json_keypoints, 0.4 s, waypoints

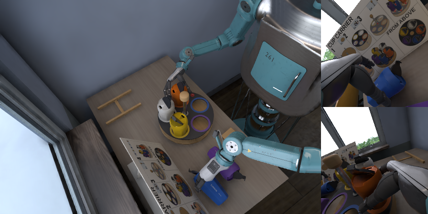R 420 -264 112, 27 85 -45, 95 -31 -1, 96, tips 15 -10 124, 21 103 125, 4 104 125. L 567 143 108, -1 4 -100, -99 -11 0, 96, tips 15 12 123, 22 -104 125, 4 -106 125. Base. Camera 768 298 1015, -21 -51 -83, -83 54 -12
{"right": {"points": [387.9, -365.9, 166.3, 365.3, -246.0, 112.7, 475.6, -281.8, 111.5], "thumb": [14.6, -10.0, 123.7], "index": [21.0, 102.7, 125.2], "middle": [4.3, 103.8, 125.3]}, "left": {"points": [567.9, 138.0, 227.8, 509.4, 136.6, 108.0, 624.7, 148.9, 107.7], "thumb": [15.1, 12.4, 122.9], "index": [21.5, -104.4, 124.7], "middle": [4.3, -106.2, 125.3]}, "base": [0.0, 0.0, 0.000]}

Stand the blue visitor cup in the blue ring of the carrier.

{"right": {"points": [375.8, -403.3, 187.3, 356.7, -284.5, 133.7, 459.8, -318.0, 132.5], "thumb": [15.6, -4.9, 124.7], "index": [21.0, 99.3, 125.4], "middle": [4.3, 98.8, 125.3]}, "left": {"points": [567.7, 138.1, 228.0, 509.1, 136.6, 108.2, 624.5, 149.0, 107.9], "thumb": [15.2, 12.4, 123.2], "index": [21.5, -105.8, 124.5], "middle": [4.5, -106.6, 125.2]}, "base": [0.0, -0.1, 0.000]}
